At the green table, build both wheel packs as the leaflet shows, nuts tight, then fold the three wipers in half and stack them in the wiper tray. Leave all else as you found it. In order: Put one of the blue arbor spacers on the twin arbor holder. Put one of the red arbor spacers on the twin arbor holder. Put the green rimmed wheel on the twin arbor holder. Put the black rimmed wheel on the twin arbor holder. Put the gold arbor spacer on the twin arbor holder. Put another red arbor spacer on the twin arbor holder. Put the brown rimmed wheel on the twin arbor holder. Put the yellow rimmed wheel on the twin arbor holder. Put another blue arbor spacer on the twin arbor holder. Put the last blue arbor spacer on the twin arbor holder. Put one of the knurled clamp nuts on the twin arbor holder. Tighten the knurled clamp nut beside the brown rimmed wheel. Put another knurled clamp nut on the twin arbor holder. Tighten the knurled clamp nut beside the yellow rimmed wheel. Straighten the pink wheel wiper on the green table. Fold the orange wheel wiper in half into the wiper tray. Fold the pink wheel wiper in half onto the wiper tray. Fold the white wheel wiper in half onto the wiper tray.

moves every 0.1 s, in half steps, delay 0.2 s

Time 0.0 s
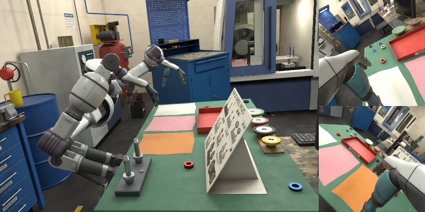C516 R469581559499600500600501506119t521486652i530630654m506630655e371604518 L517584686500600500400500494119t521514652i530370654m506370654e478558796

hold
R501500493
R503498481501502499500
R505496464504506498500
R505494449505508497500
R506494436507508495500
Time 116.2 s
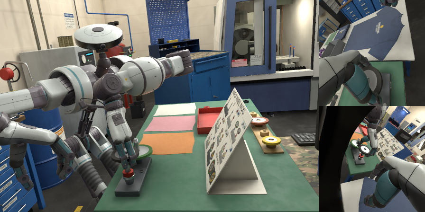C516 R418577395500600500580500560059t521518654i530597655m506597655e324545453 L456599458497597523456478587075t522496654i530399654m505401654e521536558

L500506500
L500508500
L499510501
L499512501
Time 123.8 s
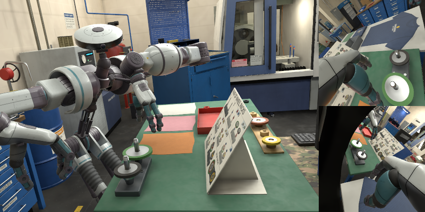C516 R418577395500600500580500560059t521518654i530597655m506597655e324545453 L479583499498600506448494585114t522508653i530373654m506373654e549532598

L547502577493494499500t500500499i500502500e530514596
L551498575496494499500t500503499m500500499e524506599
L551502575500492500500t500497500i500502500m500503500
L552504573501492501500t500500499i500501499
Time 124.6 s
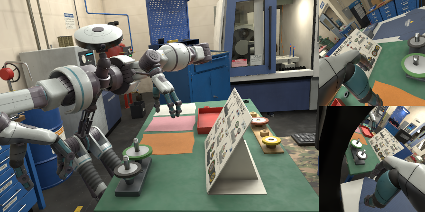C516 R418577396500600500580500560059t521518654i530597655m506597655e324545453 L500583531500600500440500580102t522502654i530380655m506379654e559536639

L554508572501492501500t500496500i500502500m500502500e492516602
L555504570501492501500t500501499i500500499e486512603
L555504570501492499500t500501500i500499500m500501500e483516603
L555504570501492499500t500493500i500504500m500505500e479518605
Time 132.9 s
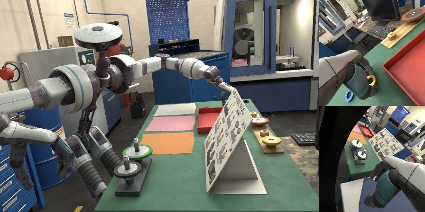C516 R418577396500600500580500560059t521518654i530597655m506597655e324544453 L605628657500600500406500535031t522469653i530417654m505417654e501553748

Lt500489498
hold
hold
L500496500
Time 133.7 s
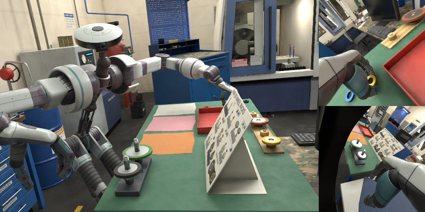C516 R418577396500600500580500560059t521518654i530597655m506597655e324544453 L605627657500600500406500535031t522469653i530418655m506418655e501553748

L500468500
L500462500
L500460500
L500474500
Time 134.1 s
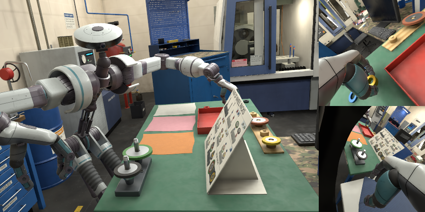C516 R418577396500600500580500560059t521518654i530597655m506597655e324544453 L605622657500600500406500535031t522469653i530418655m506418655e501552749

L500490500
L500500500
hold
L499498499
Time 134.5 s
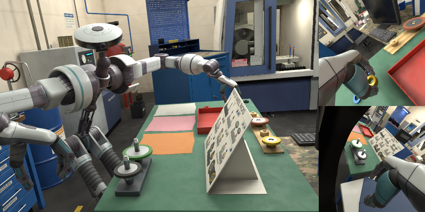C516 R418577395500600500580500560059t521518654i530597655m506597655e324544453 L605617657500600500406500535031t522469653i530418655m506418655e500552749

L491492498
L483482493500504500500
L468468488500506500500
L458458481500508500500
L449456473500510500500
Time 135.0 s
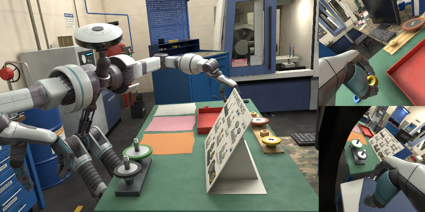C516 R418577395500600500580500560059t521518654i530597655m506597655e324544453 L603615656500600500407500536031t522469653i530418655m506418655e499552750

L447458461500512500500e493508505
L443464452501512501500
L443466447500512503500
L444470445500510503500
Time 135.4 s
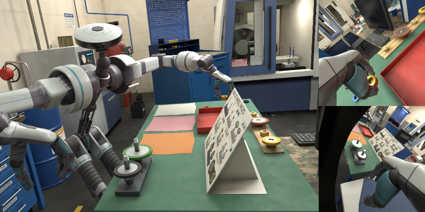C516 R418577396500600500580500560059t521518654i530597655m506597655e324544453 L593606651501600500409501542031t522469653i530418655m506418655e496552751

L444468445499510501500
L444470442499510501500
L444474440499512501500
L445478435500512500500
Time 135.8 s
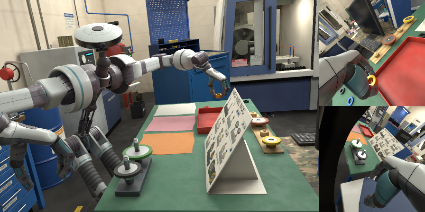C516 R418577395499600500580501560059t521518654i530597655m506597655e324544453 L582600639500600500413500549031t522469653i530418655m506418655e498552750

L447482434500510500500
L446482431499510501500
L446482431500510503500
L446482431500512500500
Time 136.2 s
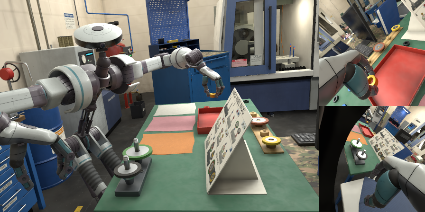C516 R418577396499600500580501560059t521518654i530597655m506597655e324544453 L570595626501600500417500556031t522469653i530418655m506418655e503551747

L446484431500512500500
L446482431499510501500
L446482431499510501500
L446482431500510500500
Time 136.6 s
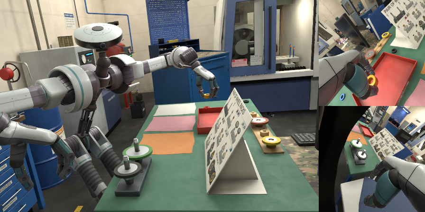C516 R418577396499600500580501560059t521518654i530597655m506597655e324544453 L559591612501600500422500562031t522469653i530418655m506418655e513551741

Re501500501 L446482431500510500500e558490444
L446484431499510501500e557486441
L446484431499512501500e557484436
L445488432501512501500
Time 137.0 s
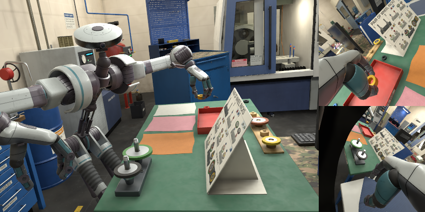C516 R418577396499600500580501560059t521518654i530597655m506597655e324544453 L548587597500600500426500567031t522469653i530418655m506418655e525550730

L445488432500510500500
L444490431499510501500
L444490431499510501500e553482416
L444492431500508500500e551478409
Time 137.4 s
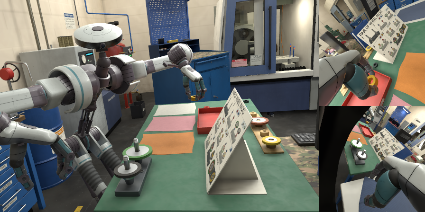C516 R418577396499600500580501560059t521518654i530597655m506597655e324544453 L537585583500600500432500573031t522469653i530418655m506417655e537547716

L444492431500506500500
L444496431499506501500
L445498432499506501500t501489498m500506497
L444498434500506500500e535482395
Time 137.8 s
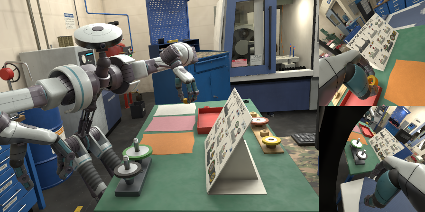C516 R418577396499600500580501560059t521518654i530597655m506597655e324544453 L525583568500600500436500577031t522469653i530418654m506417655e548543697

L442498433500506500500e529478392
L441500431500508500500e523482390
L441502431500508500500e519484391
L444500431497506500500
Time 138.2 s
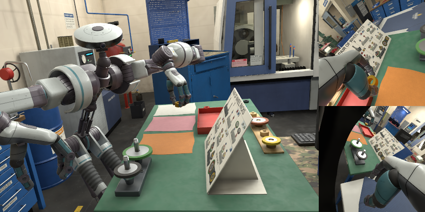C516 R418577396499600500580501560059t521518654i530597655m506597655e324544453 L513582554500600500439500579031t522470653i530418654m506418654e556540675

L444498431497506500500
L442500433500506500500
L442500433500506500500e497482393
L442500433500506500500
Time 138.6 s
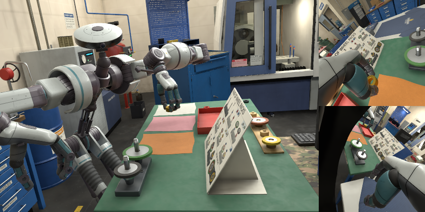C516 R418577395499600500580501560059t521518654i530597655m506597655e324544453 L501583540500600500443500582031t522470653i530418654m506418654e559537652

L442500433499506501500
L442500433499506501500
L445500432499506499500e480488405
L442500433499508499500
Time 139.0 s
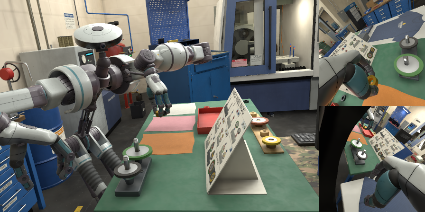C516 R418577395499600500580501560059t521518654i530597655m506597655e324544453 L489583525500600500447499585031t522470653i530418654m506418654e558535630

L442500433
L442498433499506501500
L444500434499506501500e467494417
L448500441499506501500e464490426
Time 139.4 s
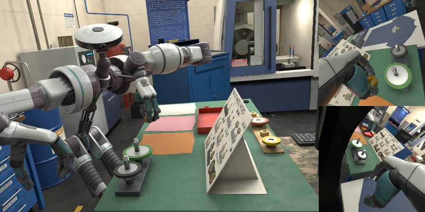C516 R418577395499600500580501560059t521518654i530597655m506597655e324545453 L478583511500600500451500587031t522470653i530418654m506418654e554533609

L456500447499506499500
L466502459
L477498472497502500500
L488498487
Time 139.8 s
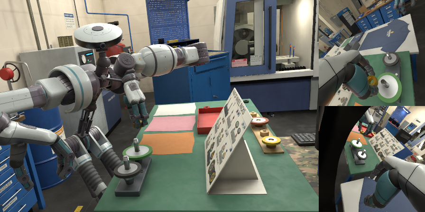C516 R418577395499600500580501560059t521518654i530597655m506597655e324544453 L467583498500600501454499589031t522470653i530418654m506418654e547532593

hold
hold
hold
L500506500
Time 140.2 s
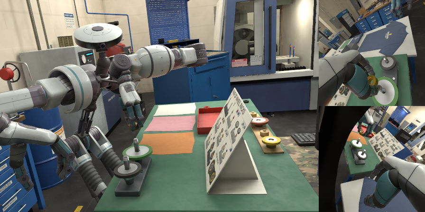C516 R418577395499600500580500560059t521518654i530597655m506597655e324544453 L464583494500600500455500589031t522470653i530418654m506418654e545532589

L500510500501500501500t500488498m501504499
L503518500
L503522500504500501500
L503528500
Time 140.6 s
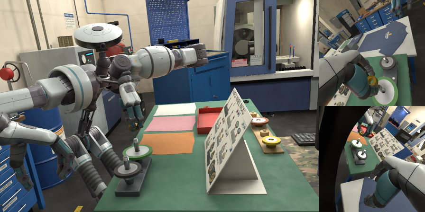C516 R418577395500600500580500560059t521518654i530597655m506597655e324544453 L464584494500600500455500589031t522469653i530418654m506418654e545533589

L501530499503500503500e500514497
L500530500e501510501
Re500498500 L500524500e503512500
L500516500
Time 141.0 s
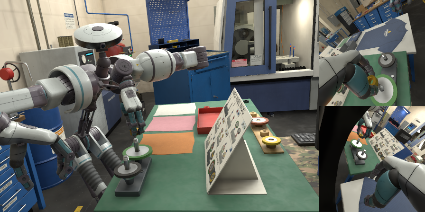C516 R418577395500600500580500560059t521518654i530597655m506597655e324544453 L464589494498600502455497589031t522469653i530418654m506417654e545536589

L500520503
hold
hold
hold
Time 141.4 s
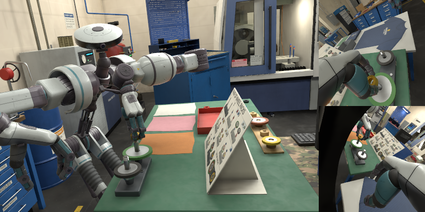C516 R418577395500600500580500560059t521518654i530597655m506597655e324544453 L464593494498600502455497589031t522469653i530418654m506417654e546538589

L500500500
L500502500
L500504500
L500504500
L500506500
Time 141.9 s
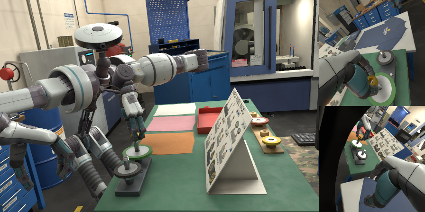C516 R418577395500600500580500560059t521518654i530597655m506597655e324544453 L464594495498600502455497589031t522469653i530418654m506417654e546539589

L500506500
L500506500
L501508499
L501510499
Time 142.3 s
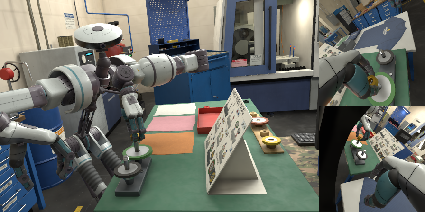C516 R418577396500600500580500560059t521518654i530597655m506597655e324544453 L464595495498600502455497589031t522469653i530418654m506418654e546539589

L501500499
hold
hold
hold
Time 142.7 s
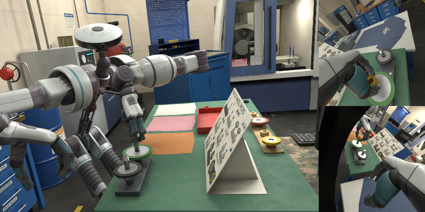C516 R418577396500600500580500560059t521518654i530597655m506597655e324544453 L464595495498600502455497589031t522470654i530419654m506418654e546540588

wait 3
L501500499
L501500499501500499500
L501502499
L501506499
L500508500
L503510500
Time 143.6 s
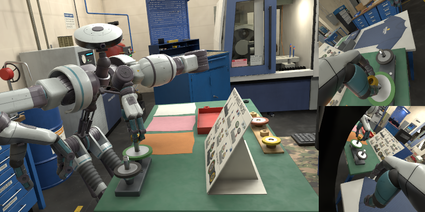C516 R418577396500600500580500560059t521518654i530597655m506597655e324544453 L464595495498600503455496589031t522470654i530419654m506418654e546539588

L501510499
L501510499
L501512499
L503514500
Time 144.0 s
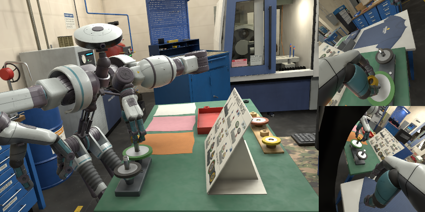C516 R418577396500600500580500560059t521518654i530597655m506597655e324544453 L464597495498600503455497589031t522470654i530419654m506418654e546541588

L501514499
L501514499
L501512499
L503512500
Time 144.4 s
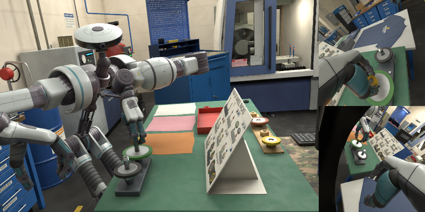C516 R418577396500600500580500560059t521518654i530597655m506597655e324544453 L464599495498600503455496589031t522470654i530419654m506418654e546542588

L501512499
L501514499
L501514499
L503512500
